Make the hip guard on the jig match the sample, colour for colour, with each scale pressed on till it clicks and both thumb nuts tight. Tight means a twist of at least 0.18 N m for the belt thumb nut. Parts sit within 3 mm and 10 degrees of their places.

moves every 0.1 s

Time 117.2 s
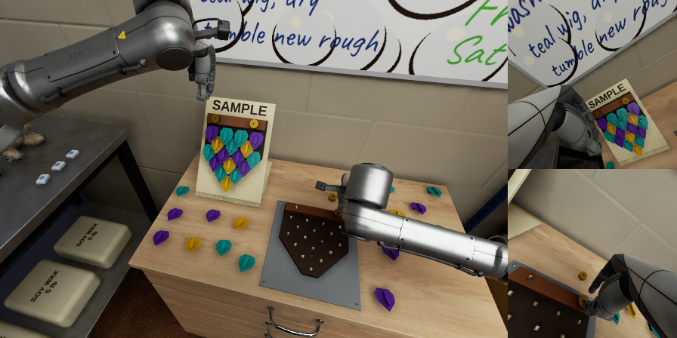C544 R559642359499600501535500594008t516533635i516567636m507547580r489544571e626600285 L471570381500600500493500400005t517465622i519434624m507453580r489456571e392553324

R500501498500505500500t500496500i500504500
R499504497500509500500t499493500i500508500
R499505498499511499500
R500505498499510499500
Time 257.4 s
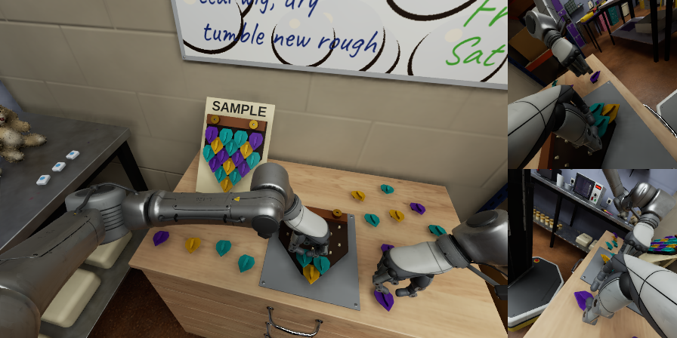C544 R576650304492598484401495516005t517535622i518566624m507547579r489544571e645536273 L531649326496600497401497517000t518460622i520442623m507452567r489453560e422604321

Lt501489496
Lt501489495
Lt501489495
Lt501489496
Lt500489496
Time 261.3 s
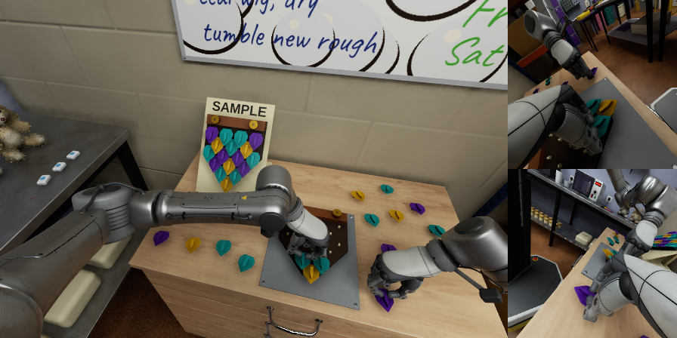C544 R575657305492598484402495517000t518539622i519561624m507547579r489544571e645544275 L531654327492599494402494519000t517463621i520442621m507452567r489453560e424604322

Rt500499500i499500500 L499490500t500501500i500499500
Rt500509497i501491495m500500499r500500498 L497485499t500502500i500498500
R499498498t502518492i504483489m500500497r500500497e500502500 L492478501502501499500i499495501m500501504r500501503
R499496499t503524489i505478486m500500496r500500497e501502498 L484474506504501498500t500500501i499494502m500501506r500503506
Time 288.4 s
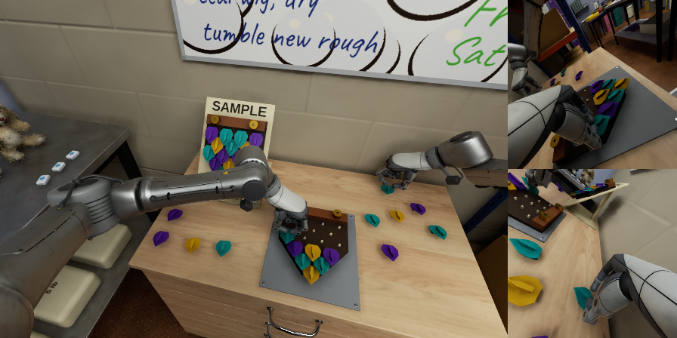C544 R609655390498600507414495550004t517536623i518566624m507547580r489544571e627565300 L521652343497600493401498514000t518458622i519440623m507452568r489453560e416600321

R498508499 L499504499t502477488
R499504499 L499505499t502477488
L499506500t502477488
Rt500499500 L499505500t502477488i505522487
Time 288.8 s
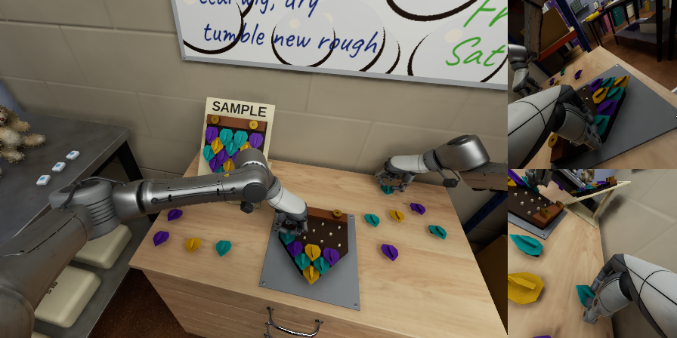C544 R609656390498600507414495550004t517536622i518566624m507547580r489544571e626567301 L522654343498600493401499514000t518458622i519440623m507452568r489453560e417601321

L499508501t502476488
L499509501t501476488
L499509501t503476489i505522487
Lt503476489
Lt503476489
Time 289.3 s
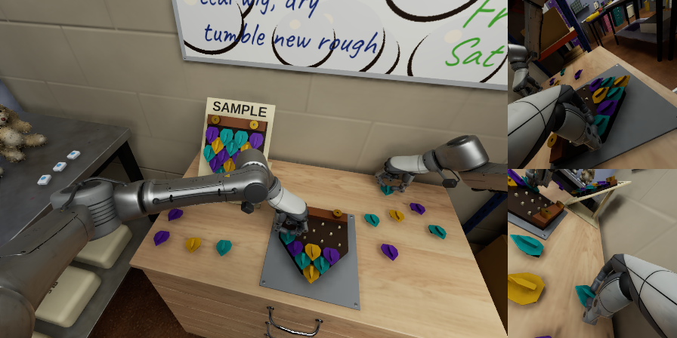C544 R609657390499600507414495550005t517535622i518566624m507547580r489544571e626568302 L522654344498600493401499514000t518459621i519440622m507452568r489453560e417601322

Lt503476489
Lt503476489
Lt503476489
R500500501 Lt503476489
R500501501 Lt503476489
Lt503476489
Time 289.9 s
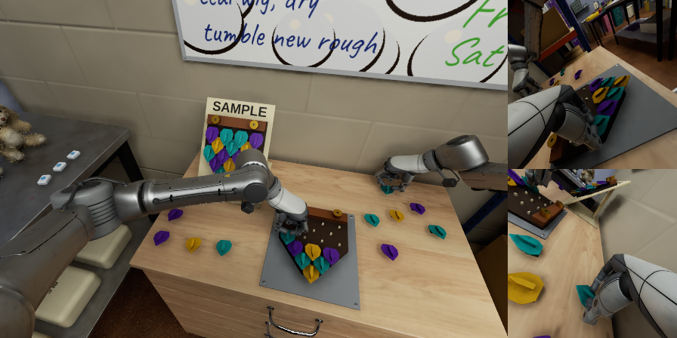C544 R609657391498600507414495550005t517535622i518566624m507547580r489544571e626568302 L522654344498600493401499514000t518459621i519440622m507452568r489453560e417601322

Lt503476489
Lt503476489
Lt502477490i504520488
Rt500503500i500496500 L498507501t501489496i502510495
Rt501504500i501495500 L498504501t500501500i500501500
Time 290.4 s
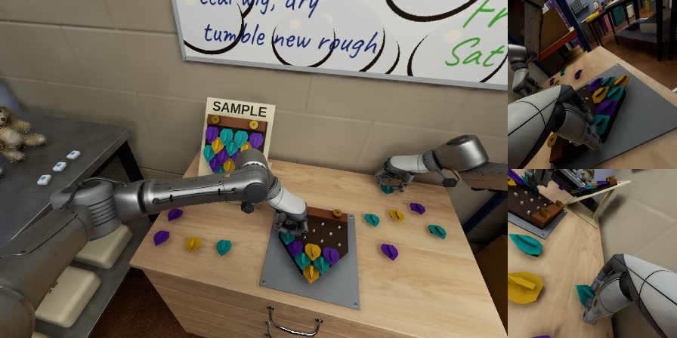C544 R609657391498600507414495550003t517536622i518565624m507547580r489544571e625568302 L522654344498600493401499514000t518459621i520440622m507452568r489453560e417601322

R499500500 L498501501i499500500
Rt501504500i501495500 L498498501t500501500i500499500
Rt500499500i500495500 L498493501t500501500i500499500
L498488500t500502500i500499500
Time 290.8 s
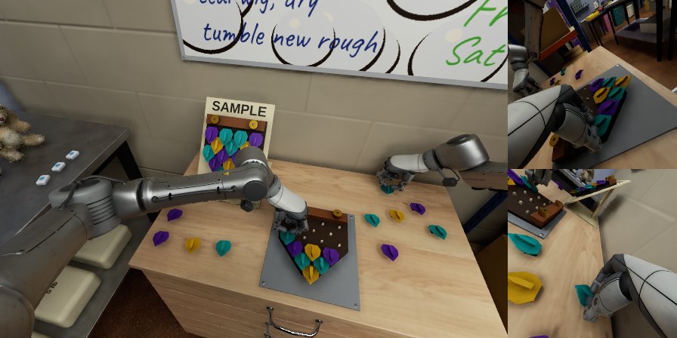C544 R609656390498600507414495550000t518538622i519560624m507547580r489544571e626567301 L521652344497600493401498514000t518460621i519438622m507452568r489453560e417600321

Ri500495500 L494481500i500498500
R500498497t501507498i501496497 L487474502500501499500t499502501i499497501m500501505r500502504
R500494497t502517494i503488492m500500497r500500497 L473477505t499502501i499497501m500502508r500503507
R499488499t503526489i504481486 L459487508500501499500m500501509r500503507
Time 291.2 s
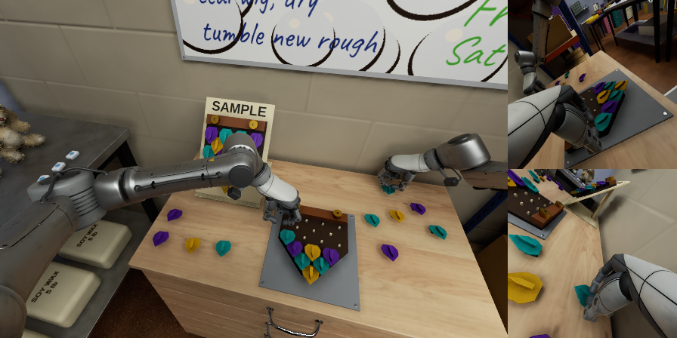C544 R609655390498600507414495550000t518540622i522558623m507547578r489544569e626566300 L513643345498600494401499515003t517463622i519435623m507453574r489456566e410595322

R496477497t502522491i503482488m500500496r500500497 L451495510500502499500t500502500m500500504r500501506
R492466493t501515494i500486492m500500497r500500497 L448499511499502499500i500499500m500500502r500500504
R483469482499498499500t501511496i501489495m500500497r500500497 L448499511499502499500t500501500m499500502r500500503
R472480470499496499500t501514494i502487493m500500497r500500497 L449500511
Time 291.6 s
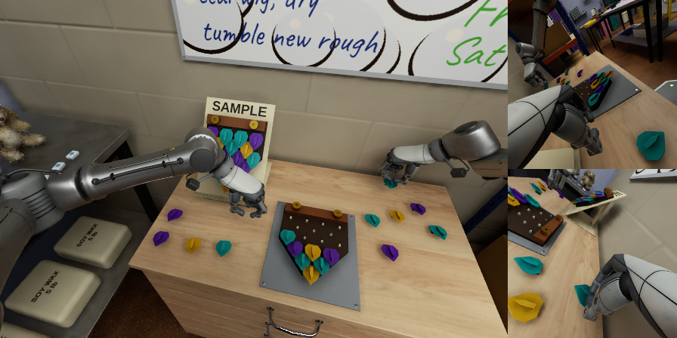C544 R604644385500600507413497549000t518540622i520558623m507547574r489544566e631555297 L491643350500600494402501518005t517464622i519434623m507453577r489457571e394591316

R464490464499495500500t502517493i503485491m500500497r500501497 L449500511500502499500m500500502
R462496462498495500500t502519492i501483489m500500497r500501497 L449500511m500500502
R461499461498495500500t502521490i501481487m500500497r500501497 L449500512500501499500e476487487
R461500460499494500500t503524488i504479485m500500497 L449500511499502499500
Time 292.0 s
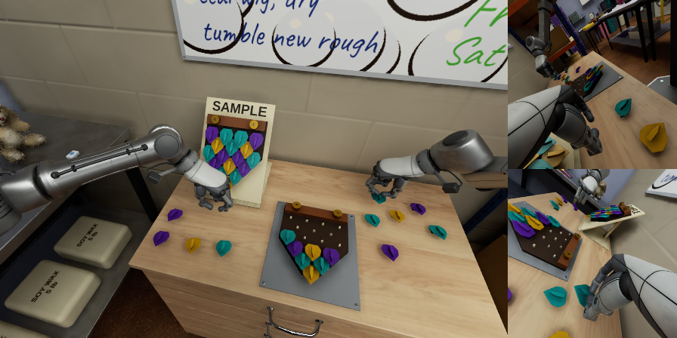C544 R590642370501600506410498543000t518540622i520558623m507547571r489545562e636546290 L471643354502600494402503520005t517464622i519434623m507454579r489457571e381586308

R461499461499494500500t503523488m500501497r500501498 L449500511
R461499461498495500500t503525488i504478485 L450500511500501500500
R461499461498495500500t503525488m500501499r500502499 L452501510500502499500
R462500461498495500500t503525488m500501499 L456502510
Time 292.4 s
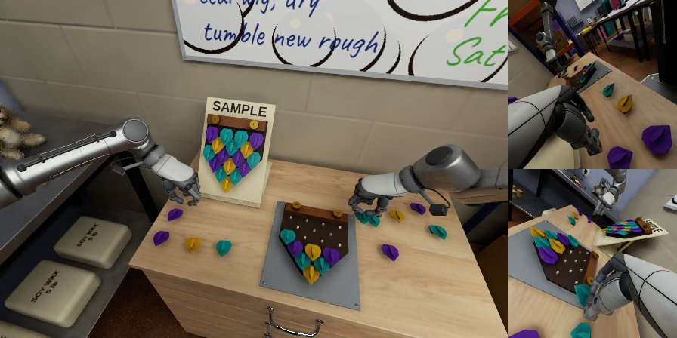C544 R571642351501600504406500535000t518540622i520558623m507548568r489546560e637540288 L447643360504600494403505523005t517464622i519433623m507454579r489457571e373582302

R464501462498495500500t503525488 L466508508500501500500
R466501465499495500500t503525488 L479514504
R473506472499496500500t503525488 L489515501
R482514481499497500500t503525488 L496511500
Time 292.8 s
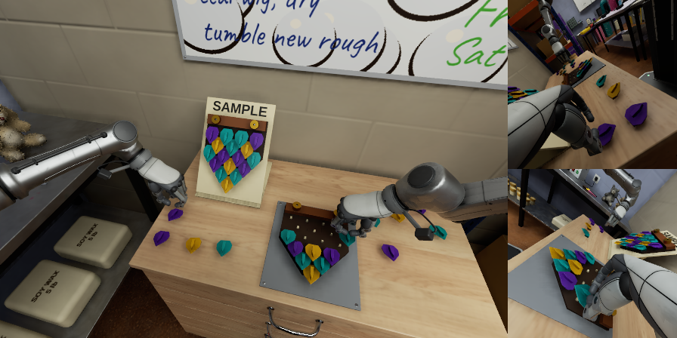C544 R558644337502600503404501529000t518540622i520558624m507549567r489547560e635537292 L439649362504600493403506523005t517464622i519433623m507454579r489457571e372584299

R490516490t503524488 L501506500
R497512495t502519491i503482489 L502502499
R500507498t502514494i502488493m500501499r499500499
Rt502511495i502490494
